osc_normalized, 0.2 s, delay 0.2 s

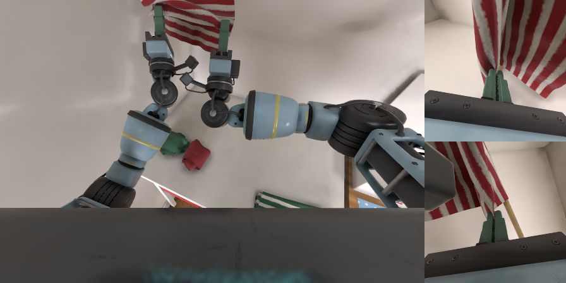R 596 -31 572, 74 -9 67, -66 7 75, 2. L 665 139 579, 75 3 66, 66 5 -75, 2. Base. Head 0 55. Camera 144 0 737, 57 0 -82, 0 -100 0

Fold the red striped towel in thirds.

[-0.053, -0.028, 0.111, 0.012, 0.018, -0.013, 1.00, -0.065, -0.027, 0.121, -0.009, 0.000, -0.023, 0.98, 0.000, 0.000, 0.000, 0.000, 0.000]
